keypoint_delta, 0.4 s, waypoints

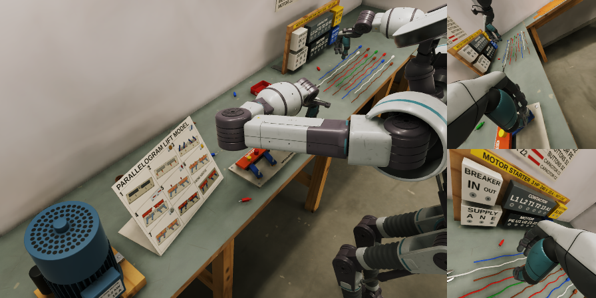R 648 932 1828, 0 100 0, -17 0 98, 38, tips 21 28 154, 34 87 154, 9 87 154. L 391 1008 1314, -1 100 -1, -43 -1 -90, 17, tips 20 -38 153, 34 -77 155, 9 -73 154. Base. Camera 1085, 0 67 74, 100 0 0

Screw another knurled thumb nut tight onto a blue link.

R500500500499500505501500496t500500500i500500500m500501500 L497506500507500514493500486t501492498i499507498m501502499
